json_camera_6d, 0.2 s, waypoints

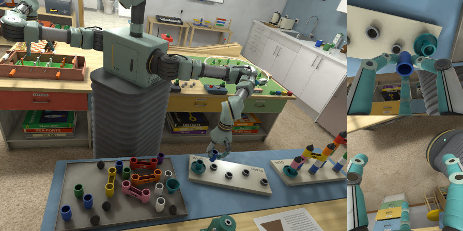R -790 -385 1279, -17 82 55, 85 41 -34, 142, tips 0 -82 147, 71 41 147, -71 41 147. L 182 173 994, -18 82 55, -79 21 -57, 25, tips 0 20 145, 19 -10 145, -18 -10 145. Base. Camera 777, 17 -82 -55
{"right": {"position": [-0.790, -0.385, 1.279], "rotation": [0.499, -0.411, 0.763, 0.849, 0.408, -0.335], "gripper": 0.142, "thumb": [0.000, -0.082, 0.147], "index": [0.071, 0.041, 0.147], "middle": [-0.071, 0.041, 0.147]}, "left": {"position": [0.182, 0.173, 0.994], "rotation": [0.586, 0.538, -0.606, -0.790, 0.215, -0.574], "gripper": 0.025, "thumb": [0.000, 0.020, 0.145], "index": [0.019, -0.010, 0.145], "middle": [-0.018, -0.010, 0.145]}, "base": [0.000, 0.000, 0.000]}

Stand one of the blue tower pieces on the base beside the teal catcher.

{"right": {"position": [-0.790, -0.385, 1.279], "rotation": [0.498, -0.411, 0.764, 0.849, 0.408, -0.335], "gripper": 0.142, "thumb": [0.000, -0.082, 0.147], "index": [0.071, 0.041, 0.147], "middle": [-0.071, 0.041, 0.147]}, "left": {"position": [0.201, 0.190, 1.015], "rotation": [0.586, 0.534, -0.609, -0.792, 0.217, -0.571], "gripper": 0.010, "thumb": [0.000, 0.002, 0.136], "index": [-0.006, 0.003, 0.131], "middle": [0.006, 0.004, 0.130]}, "base": [0.000, 0.000, 0.000]}
